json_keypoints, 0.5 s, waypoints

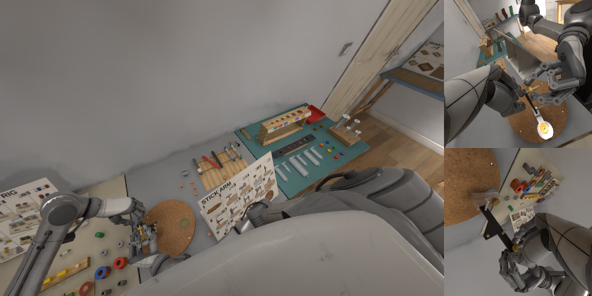R 339 213 210, 100 7 1, -6 90 -42, 18, tips 16 33 134, 27 67 135, 7 67 135, -11 46 61. L 381 229 215, -21 -2 -98, -8 100 0, 11, tips 16 -37 134, 24 -64 135, 7 -64 135, -11 -65 131. Base. Head -24 52. Camera 122 -28 851, 56 -25 -79, -41 -91 0
{"right": {"points": [219.6, 204.3, 209.6, 340.5, 195.8, 218.3, 338.1, 230.2, 202.3], "thumb": [15.6, 32.5, 133.8], "index": [26.6, 66.6, 135.3], "middle": [6.8, 66.8, 135.1], "ring": [-10.7, 45.6, 61.1]}, "left": {"points": [406.2, 231.0, 332.0, 379.8, 244.6, 214.7, 382.1, 213.8, 214.7], "thumb": [16.3, -37.2, 134.3], "index": [24.4, -64.5, 135.4], "middle": [6.7, -64.2, 135.3], "ring": [-11.2, -64.9, 131.4]}, "base": [0.0, 0.0, 0.000], "head": [-0.420, 0.908]}

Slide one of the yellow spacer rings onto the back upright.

{"right": {"points": [207.9, 202.4, 211.0, 329.0, 191.2, 220.9, 326.2, 231.0, 202.4], "thumb": [15.6, 30.5, 133.8], "index": [25.8, 71.5, 135.4], "middle": [6.8, 71.5, 135.2], "ring": [-10.6, 43.1, 70.3]}, "left": {"points": [406.2, 231.0, 332.0, 379.8, 244.4, 214.7, 382.1, 214.0, 214.7], "thumb": [16.7, -37.1, 134.3], "middle": [6.9, -64.2, 135.0], "ring": [-11.2, -65.2, 131.4]}, "base": [0.1, -0.1, 0.000]}
